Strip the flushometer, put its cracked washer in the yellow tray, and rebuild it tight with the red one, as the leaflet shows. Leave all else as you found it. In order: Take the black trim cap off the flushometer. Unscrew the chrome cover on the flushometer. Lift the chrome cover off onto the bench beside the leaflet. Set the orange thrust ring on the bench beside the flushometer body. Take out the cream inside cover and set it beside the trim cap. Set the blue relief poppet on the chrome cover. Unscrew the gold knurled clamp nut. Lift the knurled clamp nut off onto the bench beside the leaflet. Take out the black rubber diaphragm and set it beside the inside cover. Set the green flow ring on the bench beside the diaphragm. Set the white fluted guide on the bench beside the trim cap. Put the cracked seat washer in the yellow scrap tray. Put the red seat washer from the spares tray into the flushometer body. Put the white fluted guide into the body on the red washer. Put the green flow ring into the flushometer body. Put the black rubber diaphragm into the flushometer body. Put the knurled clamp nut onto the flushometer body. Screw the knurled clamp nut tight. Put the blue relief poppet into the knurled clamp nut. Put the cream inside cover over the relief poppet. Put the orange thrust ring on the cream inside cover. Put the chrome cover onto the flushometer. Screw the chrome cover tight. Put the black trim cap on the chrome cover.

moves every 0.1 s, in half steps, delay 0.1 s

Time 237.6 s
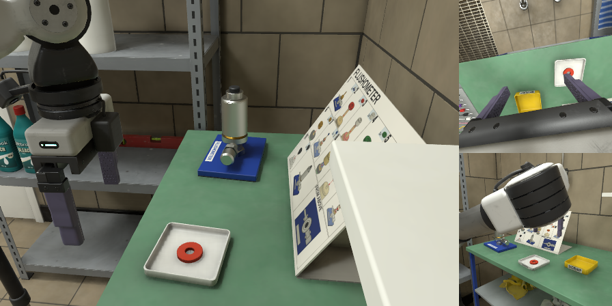C528 R458568339499600500505500600110e379527298

hold
B502503499
B505510497
B510519495
B515527492
B519532491
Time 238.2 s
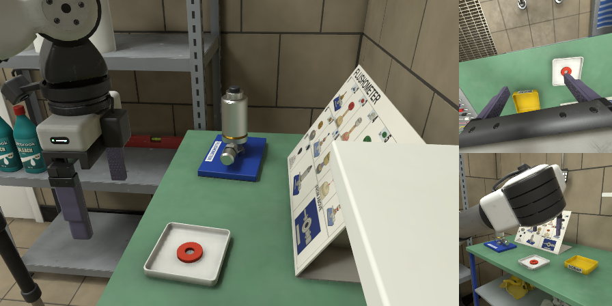C528 R460568343499600500506500600110e380527301

B521535490
B520535490
B518532490
B515525492
B510517495
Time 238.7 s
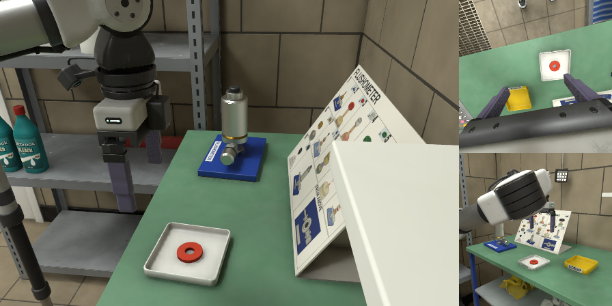C528 R470568354499600500510500599110e389527316

B505508498
hold
hold
hold
hold
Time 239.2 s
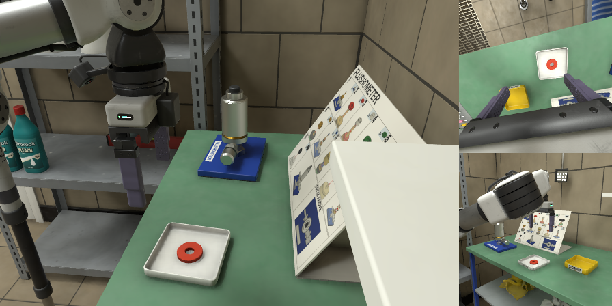C528 R472568356499600500511500599110e391527319

hold
hold
R508496525500510500460
R516492553499522498460
R521490574499530498460
R523488584500536500460
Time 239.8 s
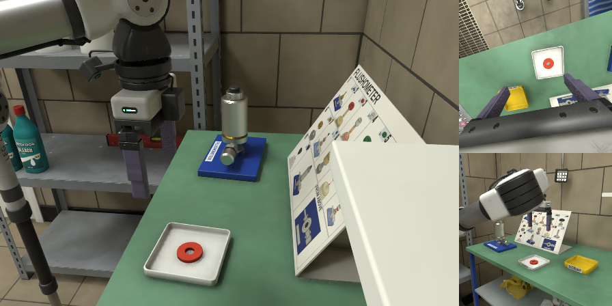C528 R474567361500600500518500598105e394525321

R524486590502538499460e566486523
R525486592502538499500e569490526
R526488589502538499500e571494529
R526488589500538500500e572494534
R526488589502536499500e576504536
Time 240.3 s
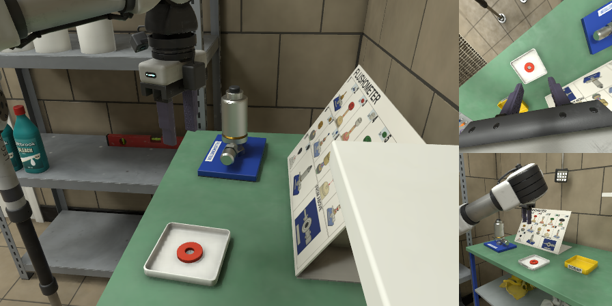C528 R480564385500600500551500586050e411519328

R524488590502536499500e577504542
R524488590502538499500e568494547
R526488589500538500500e572498552
R526488589502538499500e567496557
R527490591502538499500e558488561
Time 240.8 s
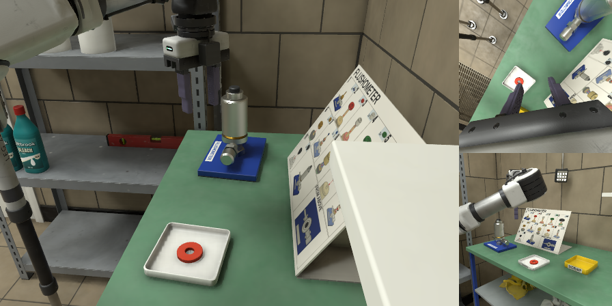C528 R487560410500600499577500564050e431519341

R526490589502536499500e560498564
R524490590502536499500e558500568
R524492590503538501500e549490573
R527490591502538499500e548496576
R527492591502536499500e552510578
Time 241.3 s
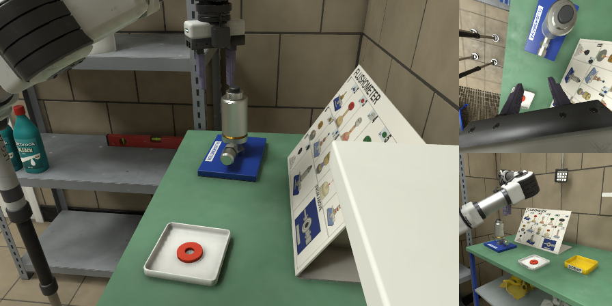C528 R493558434500600500594500533050e446517359

R526496589500536500500e544504581
R526498589500538500500
R523500589502536499500
R519506570502530499500
R516512549502522499500
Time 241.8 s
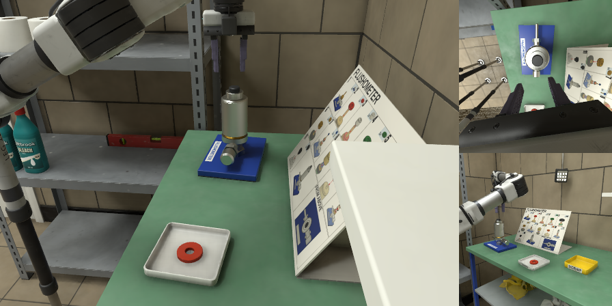C528 R500557459499600500600501499050e457517381

R508514525502512499500
R502512508
hold
hold
hold
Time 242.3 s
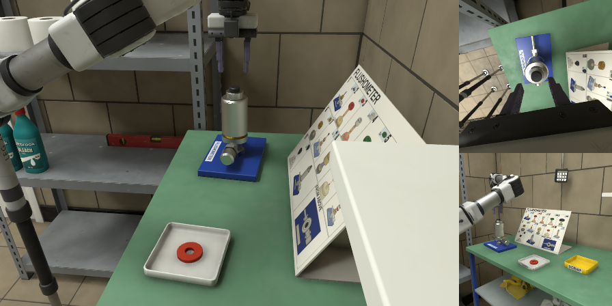C528 R502560465500600500599500489050e459518387

hold
hold
R501530497
R501556495
R504560495498500501500
R502544499
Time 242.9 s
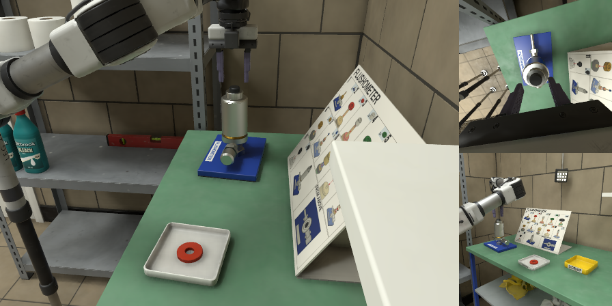C528 R502567464500600500599500489050e459520385

R500522500
R500506500
R500500500
R500500500500500500466
hold
hold
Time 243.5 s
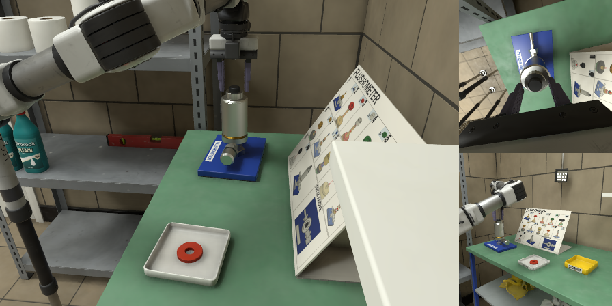C528 R502571464500600500599500489050e460523385

hold
hold
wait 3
R500494500
R500488500
R500480500
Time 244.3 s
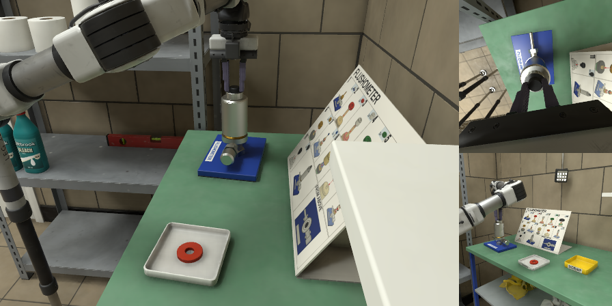C528 R502571464500600499599500489026e460523385

R495478499
R479474492
R458472481
R435492469e487510447
R419520463500500500500e488526435
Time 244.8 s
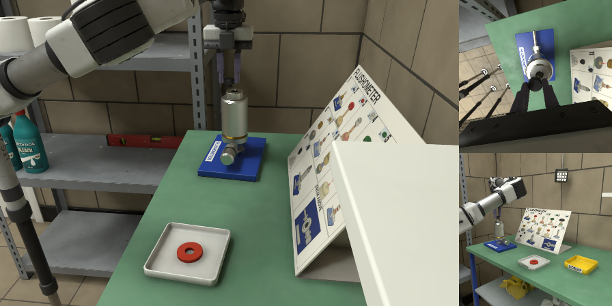C528 R498565462500600500599500489026e458519382

R420550460e487528433
R424564464
R435578469
R444586473
R454592479
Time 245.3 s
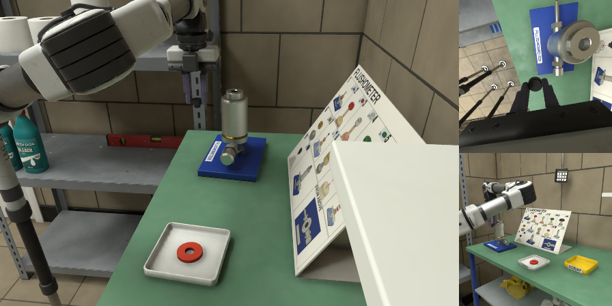C528 R480575454501600500599499489026e455526365

R464596482
R473600486
R479600489
R489594493
R495582496
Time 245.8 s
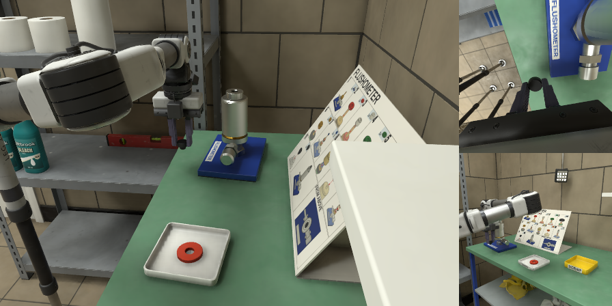C528 R469604448500600500599500489026e455536359

R497560499
R498538501
R500518500
hold
R502506499
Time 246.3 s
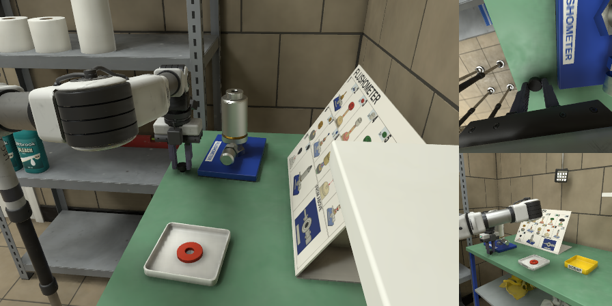C528 R468617448500600500599500489026e456543359

hold
R500500500
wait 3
R500500500500500500518
hold
hold
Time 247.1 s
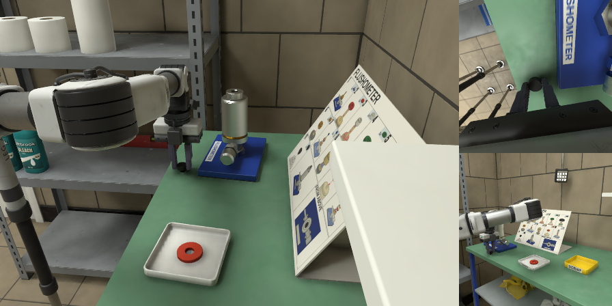C528 R468617448500600500599500489026e456543359

hold
hold
hold
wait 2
R502490499
R502474499500504500540
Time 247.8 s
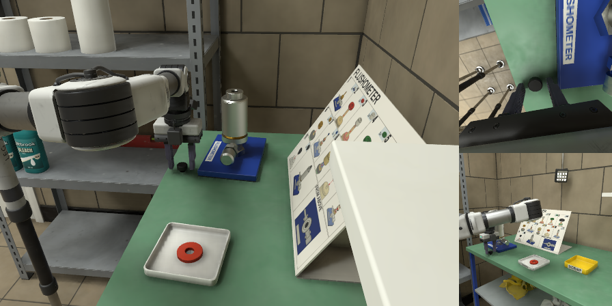C528 R468617448500600500599500489044e456543359

R504446502500524500540
R508424505500544500540
R516410507500556500540
R523408512500560500537
R534410517501562502500
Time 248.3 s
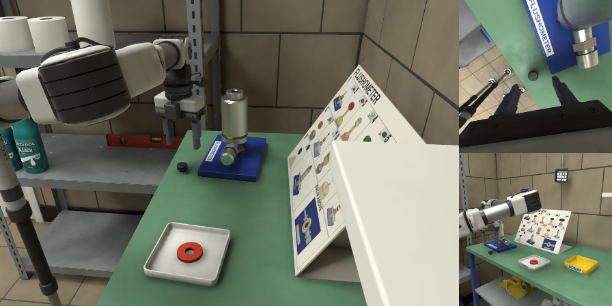C528 R471599449501600500590499457072e454534360

R544414522501562502500e506472529
R551420525500562500500e515488536
R557428529500560500500e514480543
R564432532500560500500e511472549
R568436531500562500500e519490554
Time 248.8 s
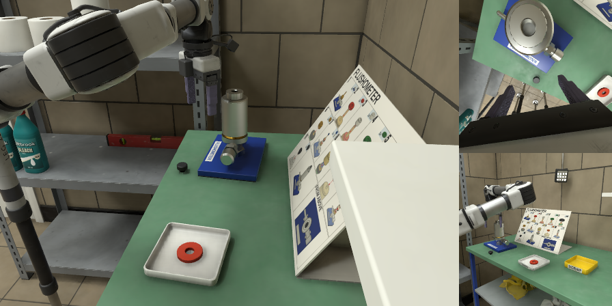C528 R484577456500600500552500415088e456525368

R574446533500560500500e522498559
R574460533500556500500e517490562
R557480529499544498500e509490550
R537500519501530497500
R521510508501516497500
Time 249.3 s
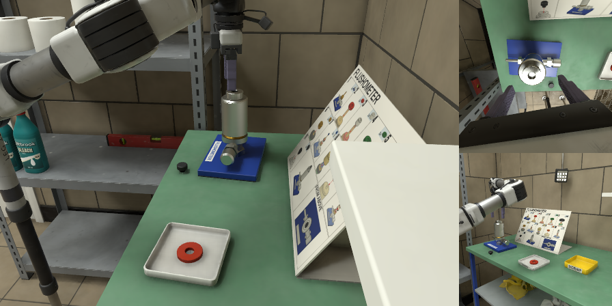C528 R501567464500600499505499400088e460522383

R508512502
R500508500500500500500
hold
hold
hold
R500522500
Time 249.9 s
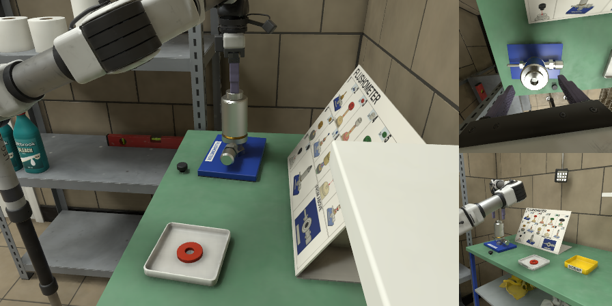C528 R502569464500600500501500400088e460523385

R500544500
R502556499
R502554499
R500544500
R500530500
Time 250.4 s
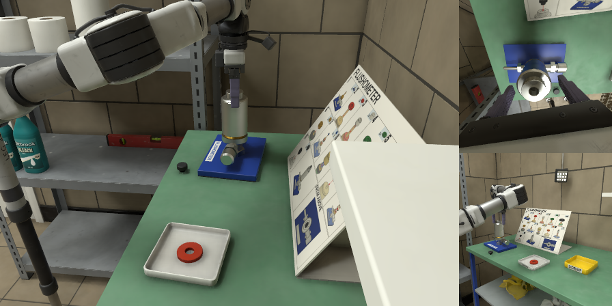C528 R502579464500600500501500400088e462527383

R500514500
hold
R500500500
R500500500500500500468
hold
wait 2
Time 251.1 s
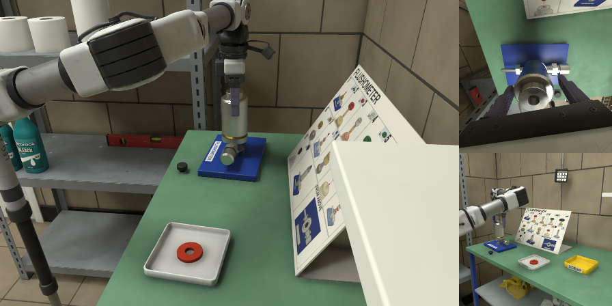C528 R502583464500600500501500400088e462529383

hold
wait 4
R500500496
hold
hold
R500500496500484500500
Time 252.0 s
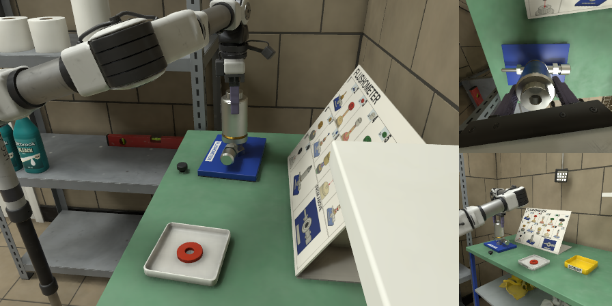C528 R502583465500600500501500400067e462529383

R500500496500466500500
R500500496500446500500
R500500496500428500500
R500500496499408498500
R500500496499394498500
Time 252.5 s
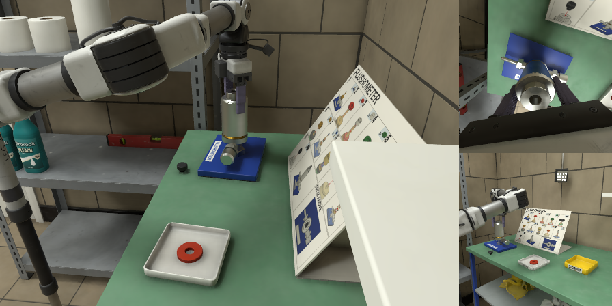C528 R502583465500600500544500410067e463531383

R500500496499388498500
R501500495497386499500
R501500495497386499500
R501500495498388497500
R501500495498388497500
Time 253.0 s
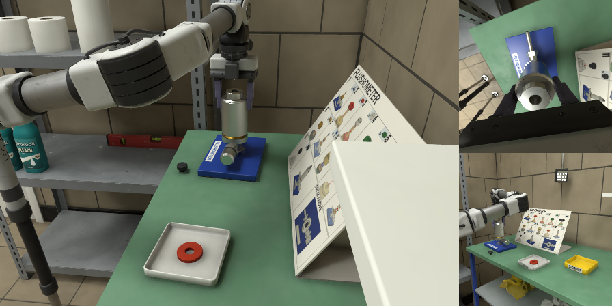C528 R502583465499600500600501492067e464536383

R501500495498386497500
R501500495500386496500
R501500495500388496500
R501500495500388496500
R501500495500388496500
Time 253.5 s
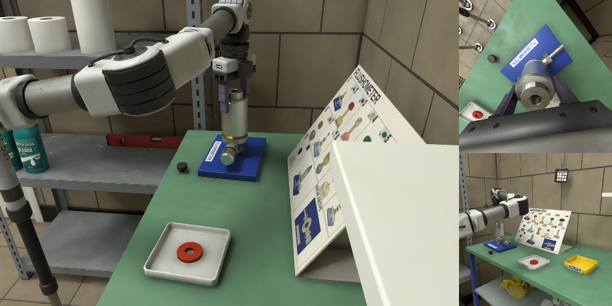C528 R502583465499600499566501575067e465539384

R501500495501386497500
R500500496501386497500e495492489
R500500496501388497500
R501500495501396497500
R500500493500432500500
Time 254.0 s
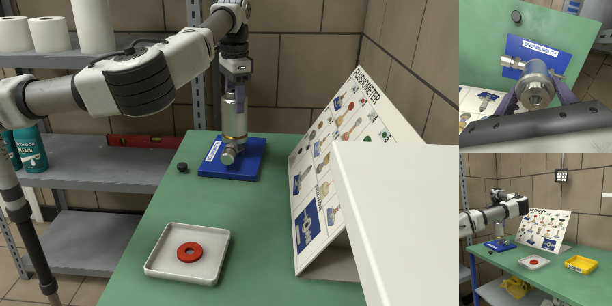C528 R502583465500600500459500591067e465540384

hold
hold
hold
R500500500500500500500
hold
hold
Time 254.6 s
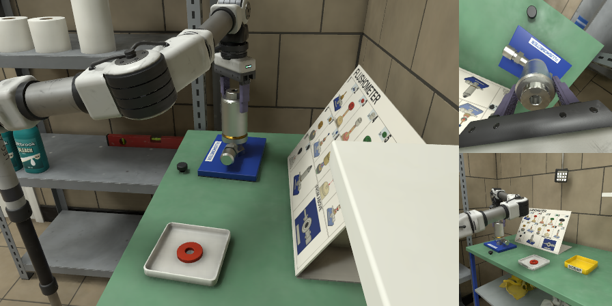C528 R502583465500600500442500582067e466541383

hold
R500500500
hold
hold
hold
R500500500500500500513
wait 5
R500500500500504500500
R500500500500518500500
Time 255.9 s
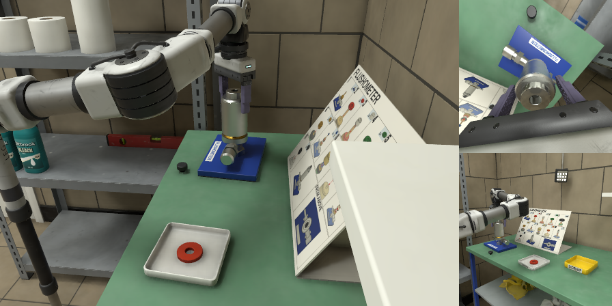C528 R502583465500600500442500582080e466541384

R499500498500538500500
R499500498500570500500
R500500500501596502500
R500500500501608502500
R500500500501612502500
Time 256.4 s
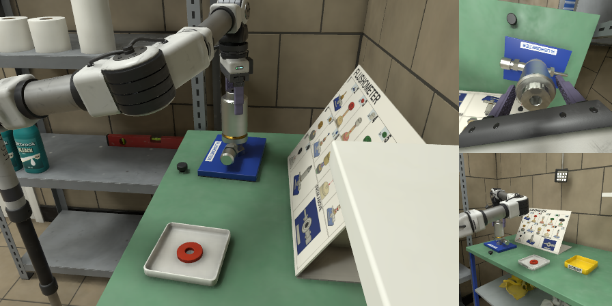C528 R502583465500600500487500599080e465539383

R500500500500612500500
R500498500500610500500
R500500500503610501500
R500500500503612501500
R500500500500612500500
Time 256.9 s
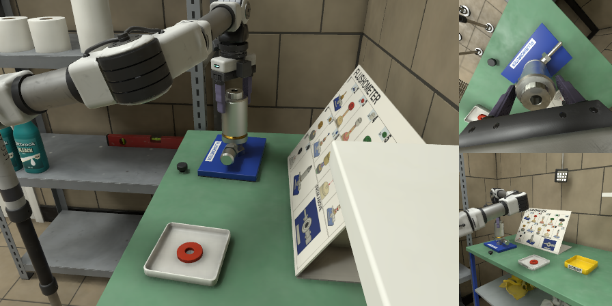C528 R502583465500600500579500562080e464535383

R500500500500610500500
R500500500501610502500
R500500500501612502500
R500500500500612500500
R498500501502610499500e496484500
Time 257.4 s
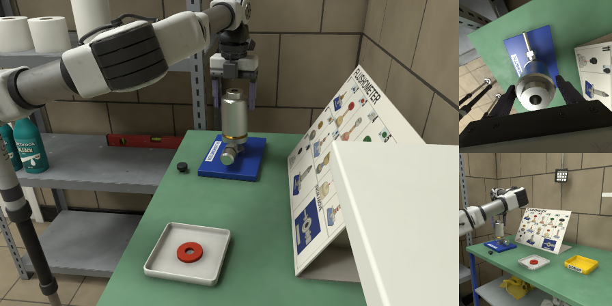C528 R502583465500600499593500464080e463529384

R498500501502610499500
R500500500501610502500e497490502
R500500500501610502500e502506499
R500500500501612502500
R500500500500612500500e498496501
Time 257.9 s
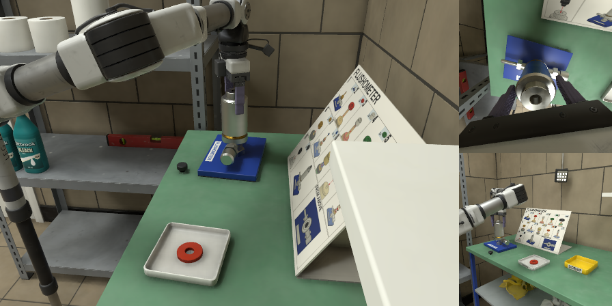C528 R502583465500600500527500404080e462527384

R500500500500612500500e502506499
R500500500501610502500
R502500499501610502500
R500500500500610500500e500504500
R500500500500600500500
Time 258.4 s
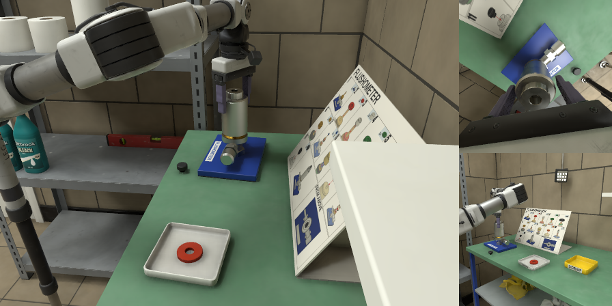C528 R502583465500600500424500435080e461525384

R500502500500562500500
R500498500500522500500
hold
R500500500500500500476
hold
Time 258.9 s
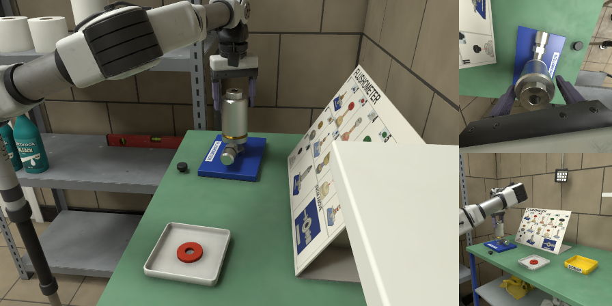C528 R502583465500600500403500477080e461525384

hold
hold
hold
hold
R500500500500488500500e503510498
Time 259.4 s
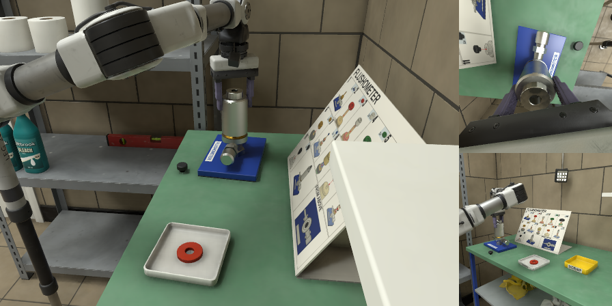C528 R502583465500600499403500478067e461525384

R500500500500450500500
R500500500501414497500
R500498500501398497500
R500498500501394497500
R500498500501394497500
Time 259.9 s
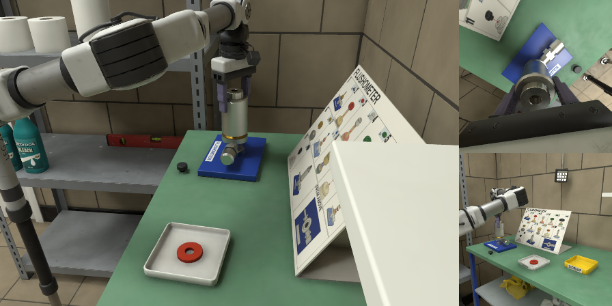C528 R502583465499600499435499424067e463529384

R500498500501394497500
R500498500501394497500
R500498500499394498500
R500498500499394498500
R500498500499394498500
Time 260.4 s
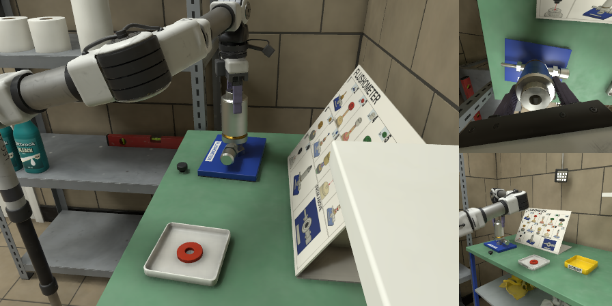C528 R502583465500600499527499404067e464534383

R500498500499394498500
R500498500499394498500
R500498500499394498500
R500498500499394498500
R500498500499394498500
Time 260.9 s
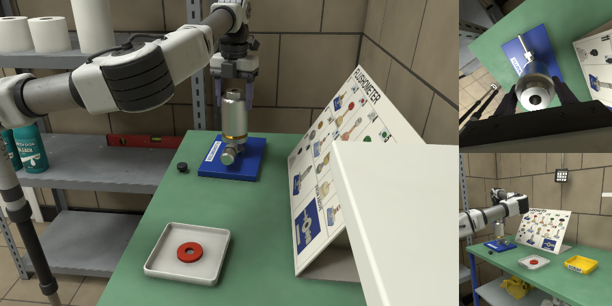C528 R502583465499600500595501470066e465538383

R500498500499394498500
R500498500500394496500
R500498500500394496500
R500498500500394496500e498490497
R500498500500394496500
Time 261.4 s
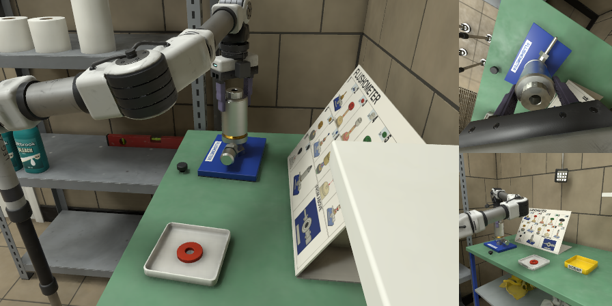C528 R502583465499600499578501563067e466541384

R500498500501394497500
R500498500501392497500
R500498500501392497500
R500498500501394497500
R500498500501394497500e495482496
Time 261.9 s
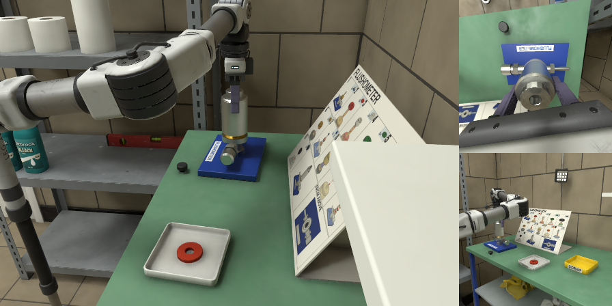C528 R502583465499600499490501599067e466541384

R500498500501404497500
R499498498501442497500
hold
hold
R500498500500500500500
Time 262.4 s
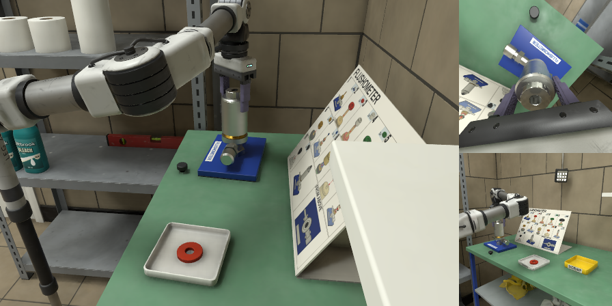C528 R502583465500600499439500579067e465540384

hold
hold
hold
hold
R499498498500500500513
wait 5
R500502500500508500500
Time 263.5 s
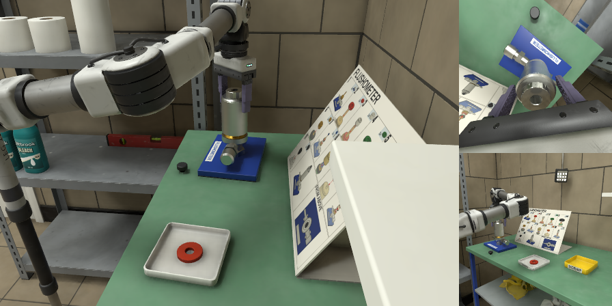C528 R502583465500600499439500579079e465539384

R500502500502524499500
R500500500502550499500
R500500500500582500500
R500500500501602502500
R500500500501610502500
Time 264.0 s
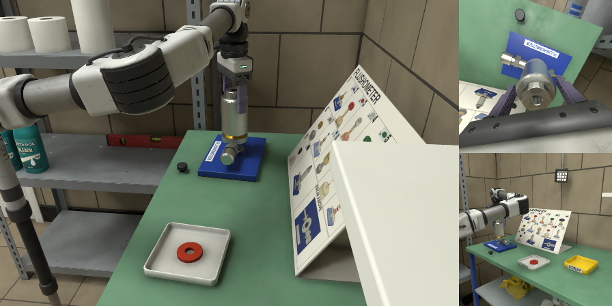C528 R502583465500600500471500596079e465538383

R500500500501612502500
R500500500501612502500
R500500500500612500500
R500500500500612500500
R498500501503612501500
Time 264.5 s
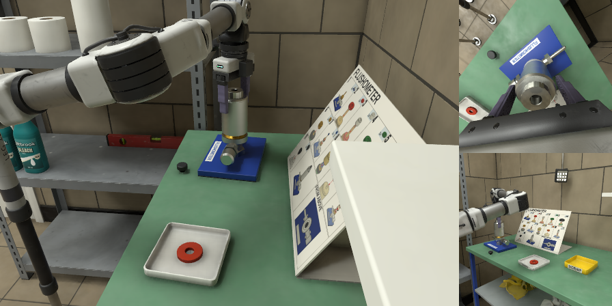C528 R502583465500600499567501574079e464534383

R500500500503612501500
R500500500500612500500
R500500500500612500500
R500500500500612500500
R499500498501612502500
